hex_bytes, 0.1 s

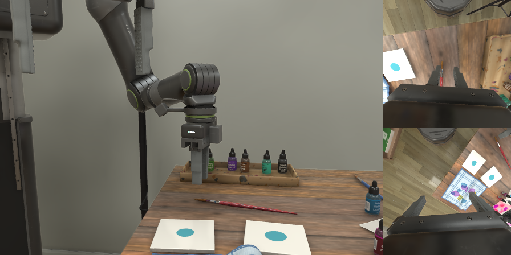R -108 -19 333, 0 100 0, 83 0 56, 110. L 18 208 643, 0 100 0, 33 0 94, 32. Camera 263, 0 15 99, 100 0 0

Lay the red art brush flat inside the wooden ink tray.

8008008008008008000007A07F27FF8008027F2B5E
